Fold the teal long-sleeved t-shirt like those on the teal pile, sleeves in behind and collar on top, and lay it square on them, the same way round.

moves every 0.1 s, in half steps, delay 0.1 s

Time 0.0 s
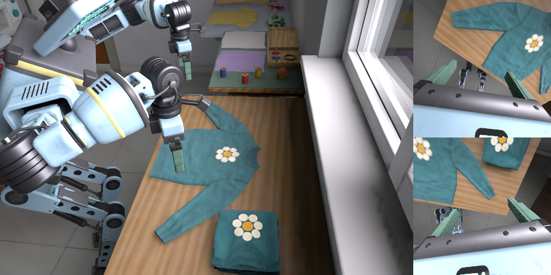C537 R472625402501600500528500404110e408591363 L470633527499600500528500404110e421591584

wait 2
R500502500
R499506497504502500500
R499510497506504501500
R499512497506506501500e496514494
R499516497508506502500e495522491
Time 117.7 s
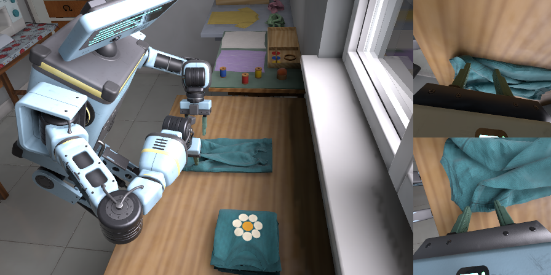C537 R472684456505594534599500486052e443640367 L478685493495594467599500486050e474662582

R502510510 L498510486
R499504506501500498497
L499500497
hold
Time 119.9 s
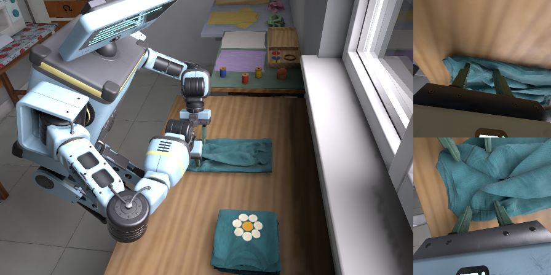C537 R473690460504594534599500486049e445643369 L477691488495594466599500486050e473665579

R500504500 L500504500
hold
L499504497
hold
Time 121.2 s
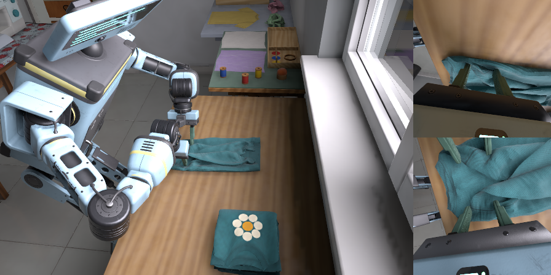C537 R455690463505594534599500486049e427643372 L459691490496594466599500486050e454665581

B452500500
B462500500
B477500500
hold
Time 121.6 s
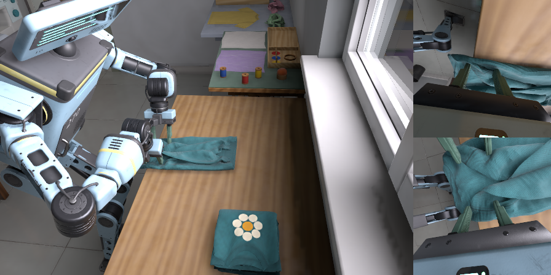C537 R437690466505594534599500486049e410644374 L441691493496594466599499486051e437665584

hold
hold
hold
hold
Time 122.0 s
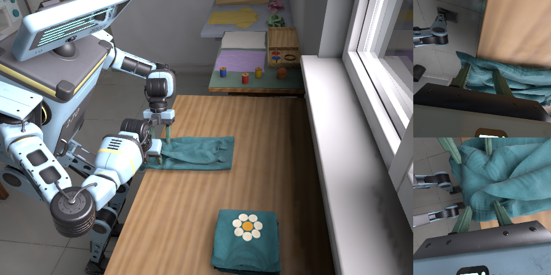C537 R438690466505594534599500486049e410643374 L442691493496594466599500486050e438665584

hold
R500500500 L500500500
R500500500 L500500500
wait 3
R500496500 L500496500
R500488500 L500488500
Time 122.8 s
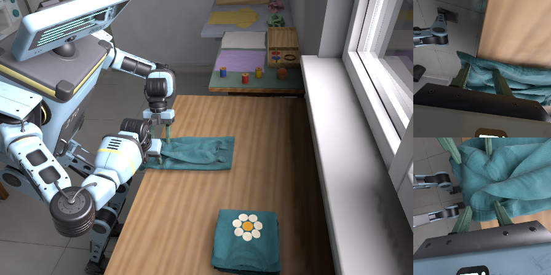C537 R438690466504594534599500486049e410643374 L442691493495594466599500486050e438665583

R499476497 L499474502
R500464496503500499500 L501462503497500501500
R501458494504500495500 L502456505496500498500
R502458492503500493500 L504456511495500496500
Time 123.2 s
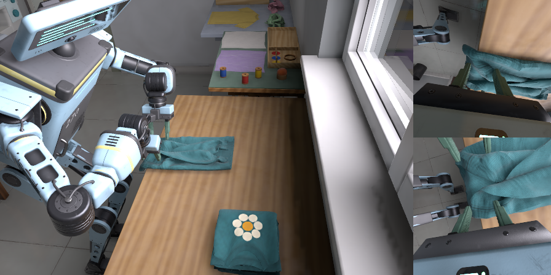C537 R438683465506593536599499486049e410640373 L442684494496593464599499486050e440662583

R506460483504502491500 L509456518491498491500
R507462475506504487500 L516460527490496489500
R509466471507502486500 L518464533490498489500
R509470471506502487500 L520468534491498491500
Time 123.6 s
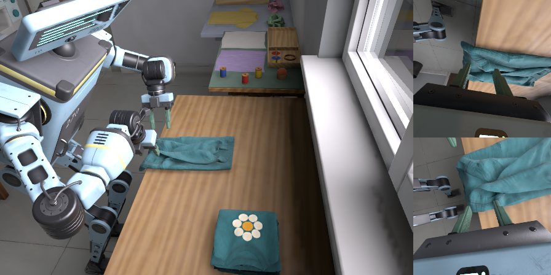C537 R440674460515591539598491484049e404636367 L445674499504591458599491488050e439658591

R508480477504502491500 L515478525494498493500
R505490485 L510488516495500496500
R502496492501500498500 L505494509
L503500504500500500500
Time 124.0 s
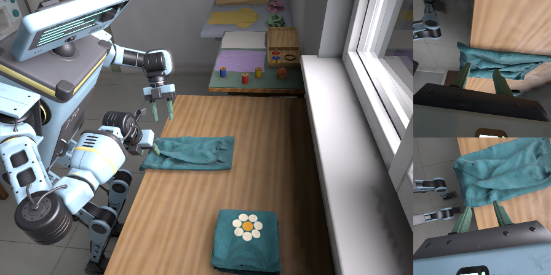C537 R441671456519589541598487483049e400635364 L447671503507589455598487489050e437657596

hold
hold
hold
hold
B494499500
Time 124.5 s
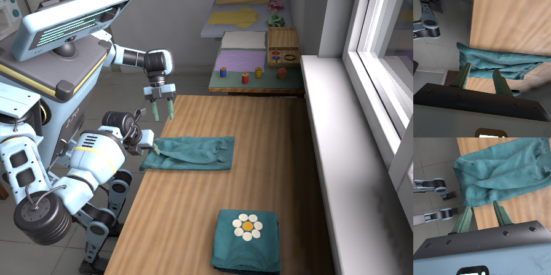C537 R441671456519589541598487483049e400635364 L448671503507589455599487489050e437657596

B480497499
B465496499
B453494498
R496498500 B448493498
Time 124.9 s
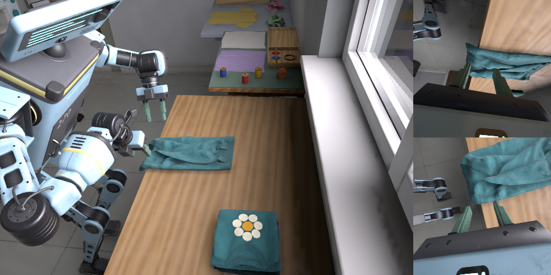C537 R427671456519589541598487483049e386635364 L434671503507589455598487489050e424657596

B450494498
L500500500 B458495499
B471496499
B487498499
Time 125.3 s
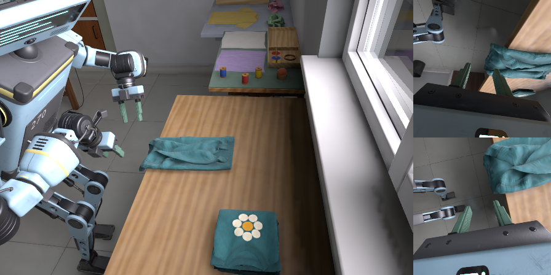C537 R407671456520589541597486482049e366635364 L414671503507589455598486488050e405657596

hold
hold
hold
hold
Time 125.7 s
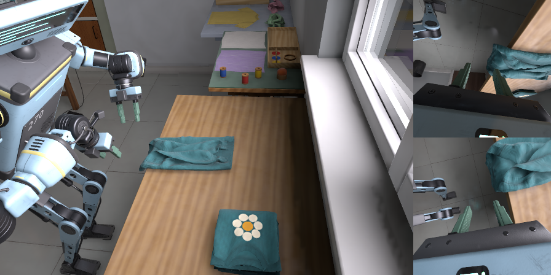C537 R408671455520589541597487482049e366635364 L415671503506589455598487488050e405657595

hold
hold
R503502499501500498521 L504502502499500497520
R504502500501498494500 L505502503498500495500
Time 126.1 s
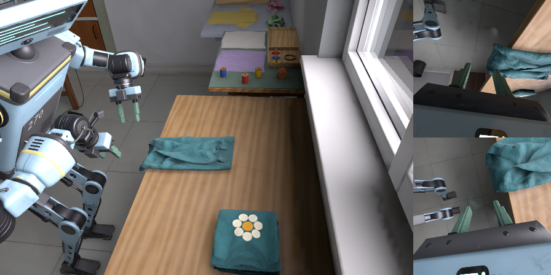C537 R408671455520589541597486482057e365635363 L415671503507589455598486488058e405657596

R508504502501498489500 L508504506495502491500
R513506502503498484500 L512506508493504486500
R514508502504496478500 L517510510490504480500
R517510501503494475500 L519510511488504474500
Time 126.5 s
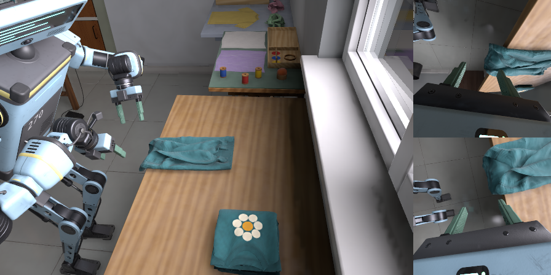C537 R410673456530585543595475484070e363636362 L417673504515585450596475487070e401658601

R521514503504494473500 L521512512488504474500
R518514504505494471500 L520514509488504474500
R516512503506494469500 L519514507488504474500
R516512503506494469500 L514512507487504472500
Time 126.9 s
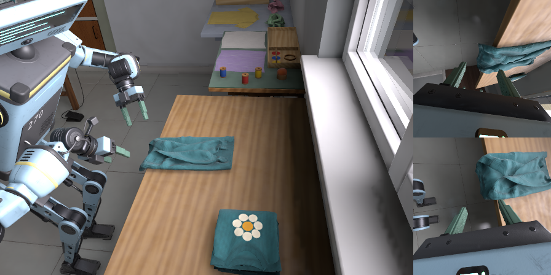C537 R414675456545575548588455488070e357640360 L422675506530576442588455487070e392660609

R514514502505496471500 L513514506487504472500
R510514502503496470500 L510514502488504474500
R508514502503496470500 L509514500490504473500
R508514502500496471500 L506514501491502472500
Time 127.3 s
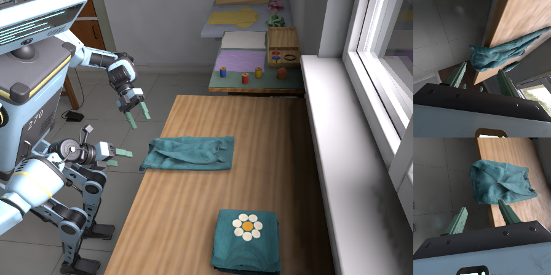C537 R417678457559562551577437489070e351645359 L424678507542563434577437489070e383662615

R506514501498498471500 L504516500494500471500
R506514501496500471500 L504516500496500471500
R504514502497502474500 L504514497494500475500
R504512502498500477500 L502512496495500478500e455538492
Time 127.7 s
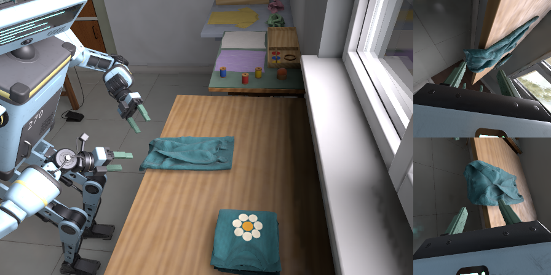C537 R418682457570550551562422491070e345652360 L425682507554549432561422491070e374667617

R504512502497500479500 L502510496497500479500e425572471
R505512503496502476500 L504512497498500477500e390596448
R503514504497500474500 L503518499497498474500e375592437
R503516504498500472500 L503520499495498473500e384570436
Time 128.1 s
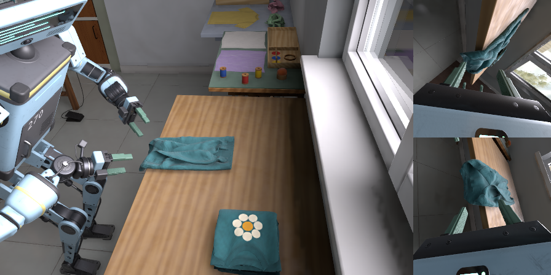C537 R419685458578538550547412494070e341658362 L425685506561537430546412493070e353684608

R503516504496500471500e475536515 L501518498496498471500e404546446
R500514504496500476500e478530514 L502516496499498475500e431528459
R500512504498500481500e478528514 L500512496498498481500e452516471
R501508503498500486500e483520512 L500508496497500488500e467508480
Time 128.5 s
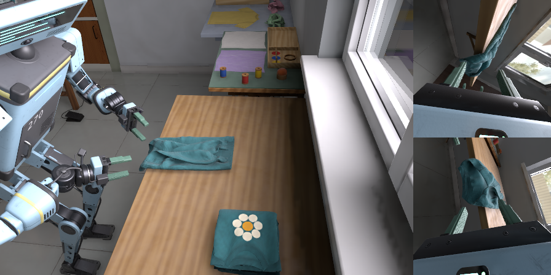C537 R419688459584524549530405496070e335665365 L425688505567524430529405496070e337692598

R500506500498502490500e490512506 L499506497500500491500e480506486
R500504500 L500504500500500496500
hold
hold
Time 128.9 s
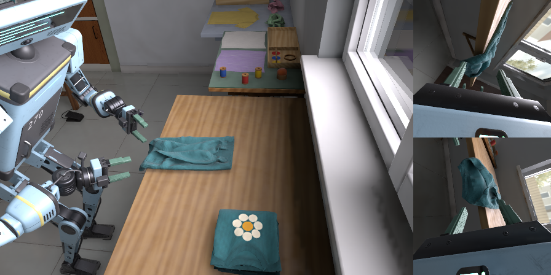C537 R419689459585521548526403497070e334667366 L425689505568521430525403496070e335692597

hold
R502502501500498500520 L501502498500500500520
R504506500 L504506497e493506486
R508512497 L507512494e493508481
R510518498 L510518494e499508484
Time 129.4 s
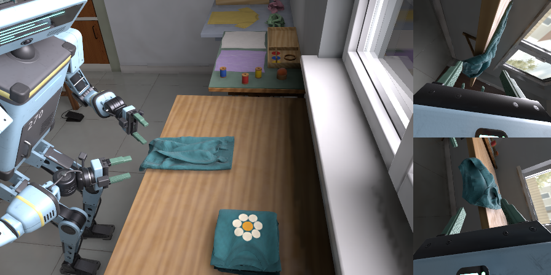C537 R420690459585521549526403497090e334667366 L426690504568521430525403496090e334693595

R515520501 L513518491e501510478
R519518502 L517518488e502512472
R522510504 L520512485e506514469
R523504507502500501500 L519504483e510514469
